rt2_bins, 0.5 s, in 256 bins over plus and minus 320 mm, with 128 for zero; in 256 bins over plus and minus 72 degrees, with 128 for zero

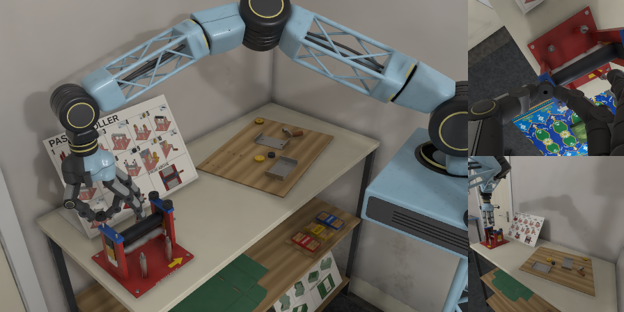R 693 536 1040, 1 -4 -100, -63 -77 2, 19, tips 0 -23 175, 30 95 176, 0 20 178, -30 95 176. Camera -66 1014 1707, 51 -68 -52, -80 -60 -1

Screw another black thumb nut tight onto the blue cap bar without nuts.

0 128 128 127 128 128 129 247 128 128 128 128 128 128 128 128 128 128 128 128
